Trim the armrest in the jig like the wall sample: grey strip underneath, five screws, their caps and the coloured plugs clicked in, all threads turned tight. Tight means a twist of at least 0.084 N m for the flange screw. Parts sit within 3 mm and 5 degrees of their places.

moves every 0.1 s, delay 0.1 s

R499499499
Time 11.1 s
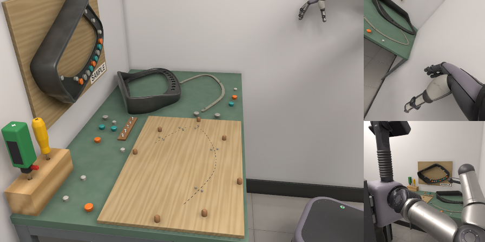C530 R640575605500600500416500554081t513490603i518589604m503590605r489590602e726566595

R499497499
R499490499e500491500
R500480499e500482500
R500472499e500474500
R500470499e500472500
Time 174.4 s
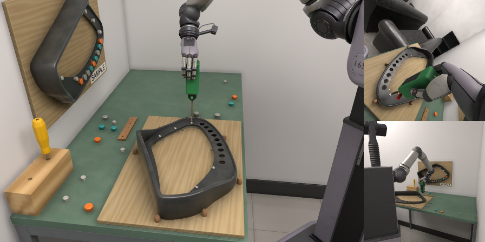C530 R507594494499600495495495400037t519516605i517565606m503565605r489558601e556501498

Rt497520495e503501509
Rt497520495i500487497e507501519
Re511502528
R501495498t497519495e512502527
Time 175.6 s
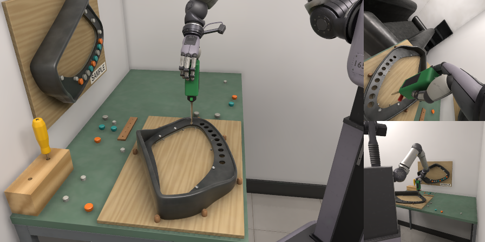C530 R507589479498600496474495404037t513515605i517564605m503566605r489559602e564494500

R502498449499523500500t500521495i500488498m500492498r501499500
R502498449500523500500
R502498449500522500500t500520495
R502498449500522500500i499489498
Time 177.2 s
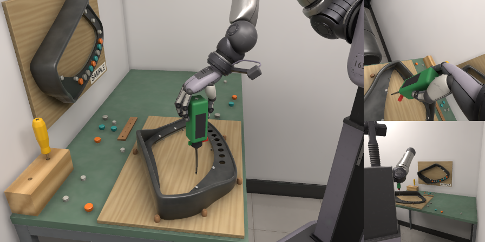C530 R508589414495600498404495474038t513515605i517564606m503566606r489560602e552502480

R502506490
Rt500520495
hold
hold
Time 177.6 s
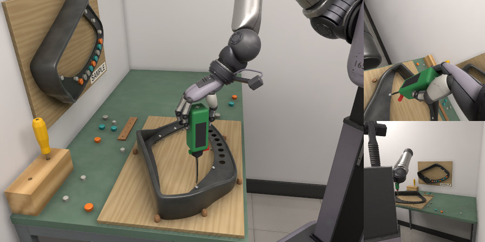C530 R509592410495600498403495477038t513515605i517564606m503566606r489560602e551503474

Rt500522494
hold
R501499499
R501501498
R502503497501501500500
R502503497
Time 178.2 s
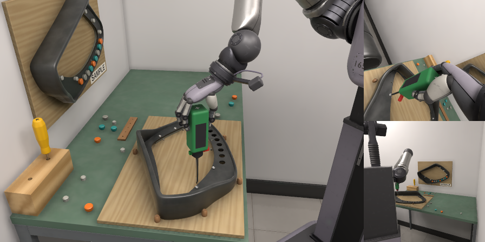C530 R509593409495600498403495477038t513515604i517564606m503566606r489560602e551504474

R502502498
R501501499
R501501500
R501501500
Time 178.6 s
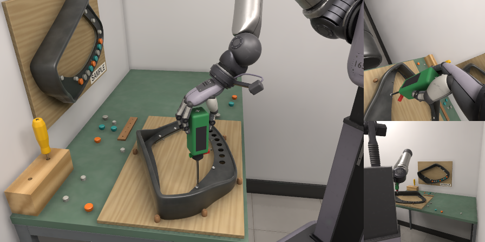C530 R509594409495600499403495478038t513515604i517564606m503566606r489560602e550504472

R501502500
R501503500
R502504500
R502504500
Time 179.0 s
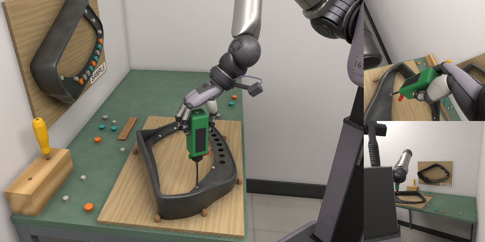C530 R509595409495600499403495478038t513515604i517564606m503566605r489560602e550505472

hold
hold
R501504500
hold
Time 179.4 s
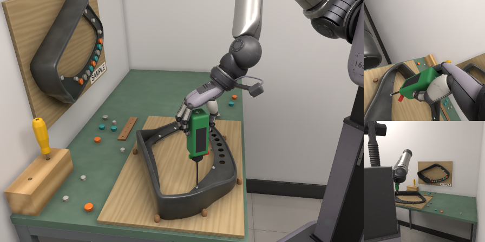C530 R509595409495600498403494478038t512515604i517564606m503567605r489560602e550505471

hold
R501504500t503523495m500490498
Rt505523495
Rt506523495r501498500
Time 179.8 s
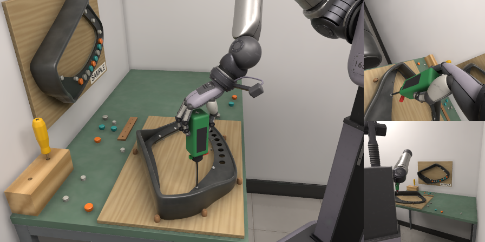C530 R509595409495600498403494477038t509515604i518563606m503567605r489561602e550505471

Rt507523495
hold
Rt510523495
hold
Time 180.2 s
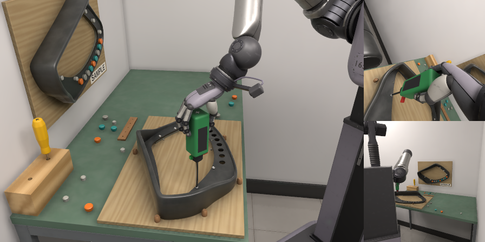C530 R509595408495600498403494477038t505514604i518562605m504567605r489562602e550505471

Rt515524495i498491498
Rt518524495r500497499
Rt521523495i498493498
hold
Rm497489498r500498500
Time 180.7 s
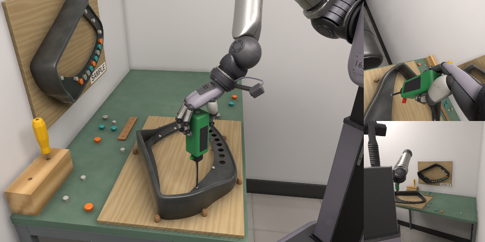C530 R509596408495600498403494475038t502514603i518561605m505568605r489561602e549505472

Rt521524495i498492499
Rt521526493i498491498m497488497
R501500501500500500500r500497499
R501497501500496500500t521525494
R501495501500491500500
R501495501500486499500
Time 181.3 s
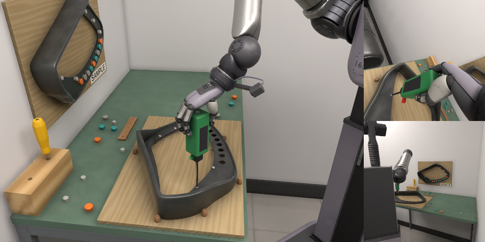C530 R509595409494600498404494472038t504514603i517561605m504568605r489561602e550505473

R501495501500483500500
R501495500500482500500t517524494m499490498r500499500
R502495500500482501500
R502495499500481501500
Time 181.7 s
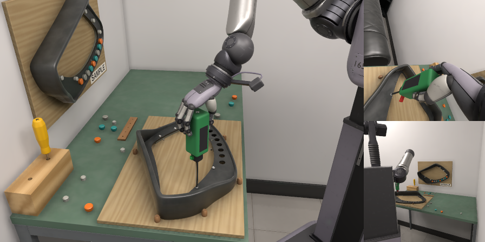C530 R509595409496600497411495454039t511514604i517563605m503567605r489559602e549505477

R502495499500481501500
R502495499500481500500e501499508
R502495500500484500500e502497505
R502494500500487500500t504522495i500487498m500493499r501500500e504495501
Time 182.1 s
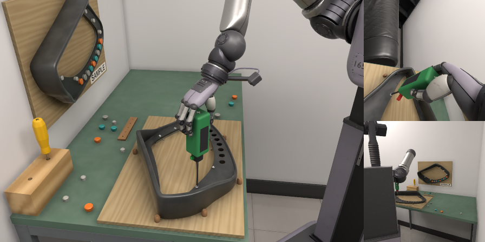C530 R509595409496600497424495435037t519515604i516564605m502565605r489558602e549505481

R502494500t501521495m501493498e504494498
Rt498519496e503496498
R502496500499499500500t496517496m501494498
Rt495516497i501487498
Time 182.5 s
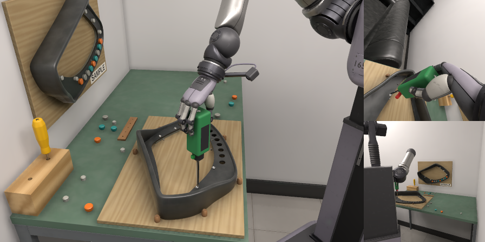C530 R509593409496600496433495426036t523516604i516565605m502565605r489557601e550504481

Rt495517497
Rt495518496
R502499499
Rt496519496
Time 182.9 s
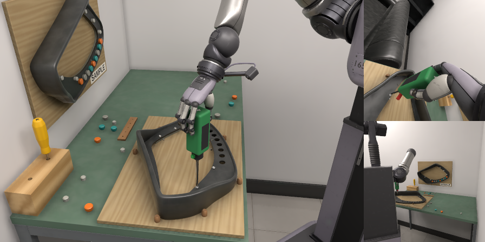C530 R509593409497600495433494426037t518515605i517564605m502565605r489558602e550504481

R498492501501501500500
R491483503501502500500e511486492
R483476505500508501500e510488497
R476476507499514501500e506494501
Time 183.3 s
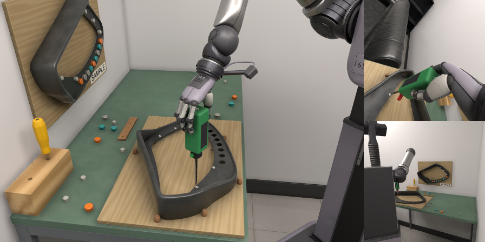C530 R508592410497600496432495427038t515515605i517564605m503566605r489559602e552502480

R469478510499520501500t498519496i499489498r501500500e502498500
R463480511499523501500
R460480512499524501500
R458481512499523501500t498520495i500489498
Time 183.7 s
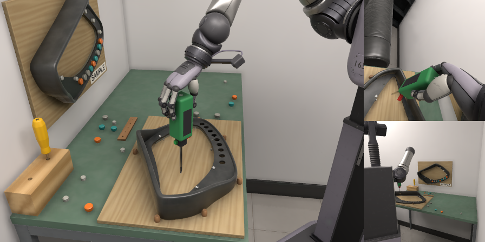C530 R497585413495600496419494441038t514515605i517564605m503566605r489559602e553500480

R458482512500523502500
R457484513500523502500
R458486513500524502500t499521495
R458488512500523502500t499522494i500488497m501492498
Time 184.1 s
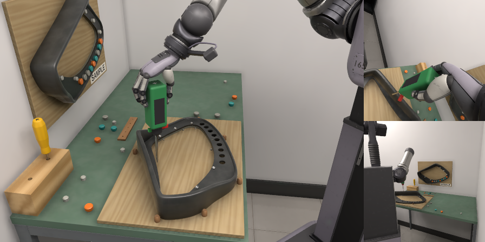C530 R483580417493600497406493465038t513515605i517564605m503566605r489560602e551502477

R464490511500520502500m501491498
R471492509500516501500t499523494
R482494506500511501500t500525493i499487498
Rt501526493m500490498
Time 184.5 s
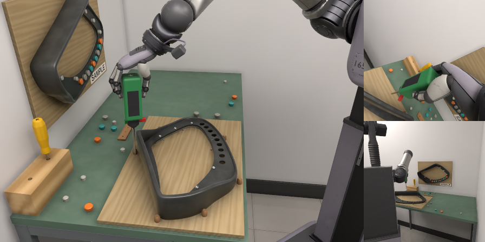C530 R469577421491600499401491489038t512515605i518563605m503566605r489560602e548507472

hold
Rt502525493
Rt502523494m500491498
Rt502522495i500488498
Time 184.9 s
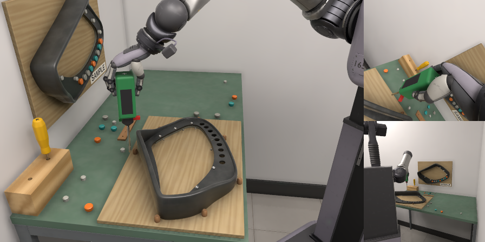C530 R467576422491600499401491494038t512515605i517564606m503566606r489560602e548508471

Rt501521495 B502500500
Rt501520495i500489498 B510498500
Rm500492498 B523496501
Rt501519496 B537493502
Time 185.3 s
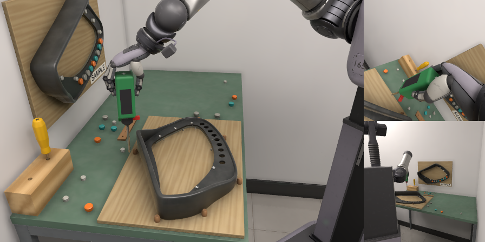C530 R466576421491600499401491494038t513515605i518564606m503566606r489560602e546508470

Rt501520495 B548491502
Rt501521495 B556490502
B560489502
Rt501522495i499488498m500491498 B560489503
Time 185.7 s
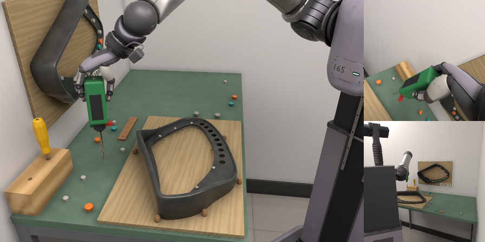C530 R448576413491600499401491493038t513515605i518564606m503566606r489560602e528508463

B555490503
B546492502
B534494501
B521496501
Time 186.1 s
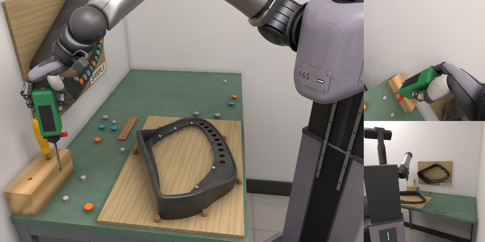C530 R425577403491600499401491493038t513515605i517564606m503566606r489560602e506508453

hold
hold
hold
hold
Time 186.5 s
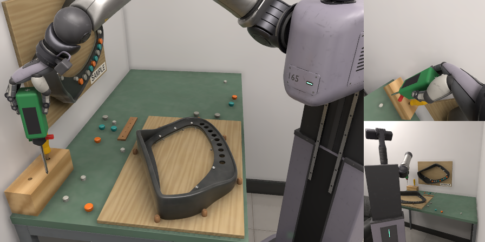C530 R421576401491600499401491493038t513515605i517564606m503566606r489560602e501508451

hold
Rt501521495
hold
hold
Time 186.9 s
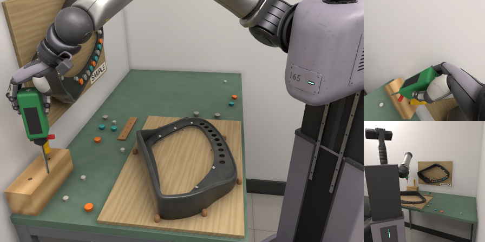C530 R421577400491600499401491493038t513515605i517564606m503566606r489560602e501508451

hold
hold
R495499502500503500500
R488500504500507501500
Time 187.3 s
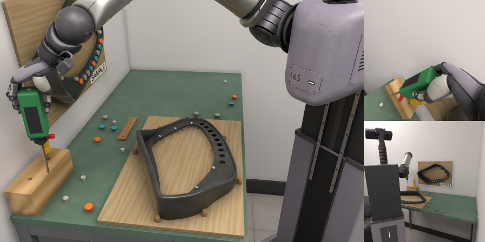C530 R421576401491600499401491493038t513515605i517564606m503566606r489560602e501508451

R480501507500513501500
R475503509500516501500
R476503509500517501500
R479504508500515501500
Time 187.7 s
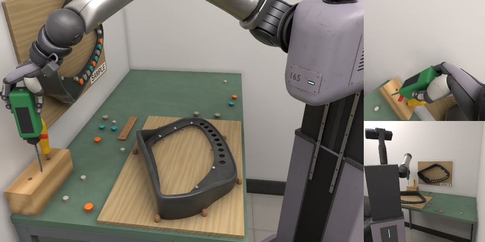C530 R415577403490600500401490504038t513515605i517564606m503566606r489560602e499513447

R484506506500511501500
R487509506
R492507504
hold
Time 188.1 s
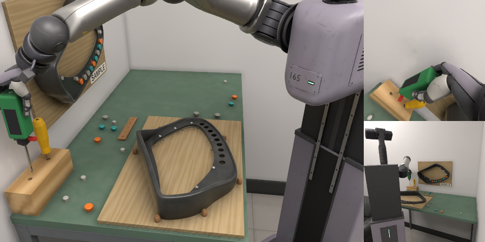C530 R408580405490599501402490519038t513515605i517564606m503566606r489560602e496520443

hold
hold
hold
hold
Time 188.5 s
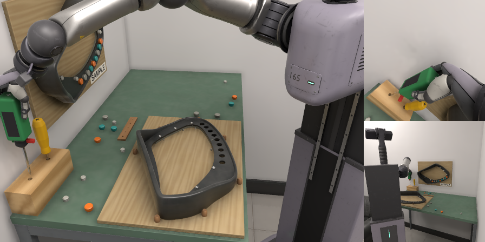C530 R407581406490599501402490519038t513515605i517564606m503566606r489560602e496522442

hold
R503497499
hold
hold
hold
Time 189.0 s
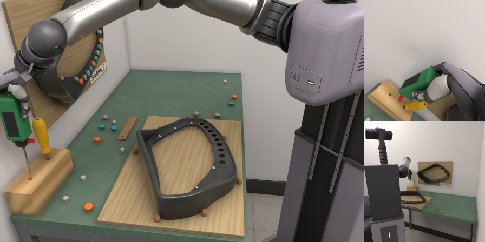C530 R407581405490599501402490519038t513515605i517564606m503566606r489560602e496522442

R502498500
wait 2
R502503499500500502500
R503509499
R503516498500500502500
R502520499
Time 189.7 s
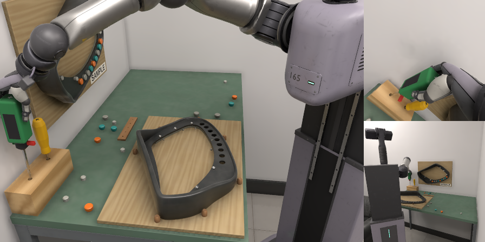C530 R407583405488599501402488519038t513515605i517564606m503566606r489560602e496522442

R501526500
R500530500
R500532500
R501529500
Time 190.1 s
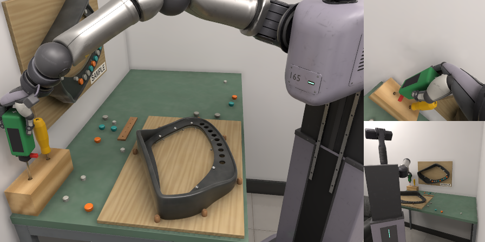C530 R407592405488599501403488519038t513515605i517564606m503566606r489560602e495526441

R502523500
Rt502523494i500487497r500499500
hold
hold
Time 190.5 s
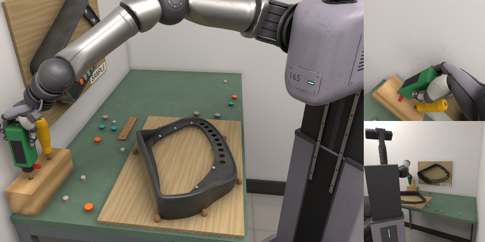C530 R406600405488599501403488519038t513515605i518564606m503566606r489560602e494531440

Ri499487497
Rt501524494
hold
R502498500t500512498i500493499m500495499
R503498500t501500500i501500500m501500500r501500500
R504498499t500498500i500501500m500501500r500502500
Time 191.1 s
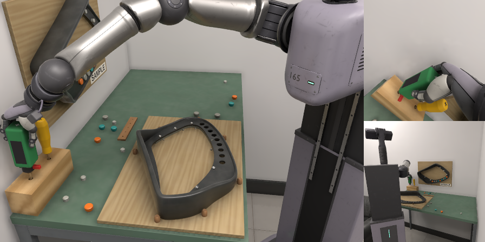C530 R406600405488599501403488519038t514515605i517564605m503567606r489560602e494531440

R504499499t500497500i500503500m500503500r500503500
R504499499t500497500i500503500m500504500r500504500
Rt499493500i500506500m500506500r500511500
R503491500i500505500m500505500r501510500
